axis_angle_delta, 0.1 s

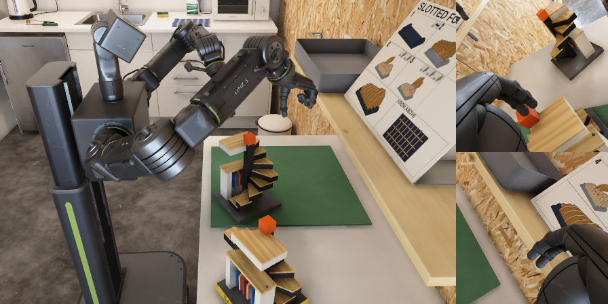R 550 -201 1180, 13 6 -99, 90 42 14, 60, tips 12 3 104, 19 76 105, 5 75 105, -8 33 55, -18 33 50. L 378 12 1074, 4 -6 -100, -47 88 -7, 60, tips 13 -2 104, 20 -76 106, 5 -75 105, -8 -34 53, -18 -33 49. Base. Camera 318 -1010 1561, 6 85 -53, 100 -7 1

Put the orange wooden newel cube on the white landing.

right position: 0.0 0.0 0.0; rotation: -0.97 -0.18 -0.16 0.1; gripper: 6.0; thumb: 0.0 -0.1 0.0; index: 0.0 0.0 0.0; middle: 0.0 0.0 0.0; ring: 0.0 0.0 0.0; little: 0.0 0.0 0.0
left position: -4.3 3.5 2.0; rotation: 0.86 0.51 0.00 3.1; gripper: 6.1; thumb: 0.0 0.0 0.0; index: 0.0 0.0 0.0; middle: 0.0 0.0 0.0; ring: 0.0 0.0 0.2; little: 0.0 0.0 0.1
base: 0.0 0.0 0.0
